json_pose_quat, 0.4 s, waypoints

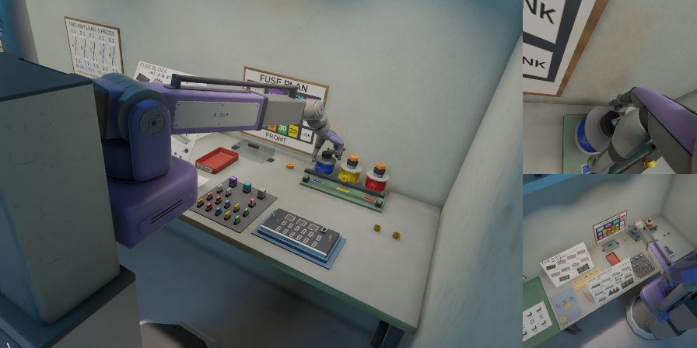R 766 -221 93, 0 0 -100, 78 -62 0, 92, tips 15 -6 122, 24 100 120, 7 102 123, -9 32 78, -18 32 70. Base. Camera -396 -541 656, 77 40 -49, 50 -86 10
{"arm": {"position": [0.766, -0.221, 0.093], "rotation": [0.001, 0.900, 0.435, -0.003], "gripper": 0.092, "thumb": [0.015, -0.006, 0.122], "index": [0.024, 0.100, 0.120], "middle": [0.007, 0.102, 0.123], "ring": [-0.009, 0.032, 0.078], "little": [-0.018, 0.032, 0.070]}, "base": [0.000, 0.000, 0.000]}

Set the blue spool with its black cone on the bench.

{"arm": {"position": [0.766, -0.220, 0.073], "rotation": [0.001, 0.900, 0.436, -0.002], "gripper": 0.093, "thumb": [0.015, -0.007, 0.122], "index": [0.024, 0.101, 0.120], "ring": [-0.009, 0.031, 0.077], "little": [-0.018, 0.033, 0.070]}}
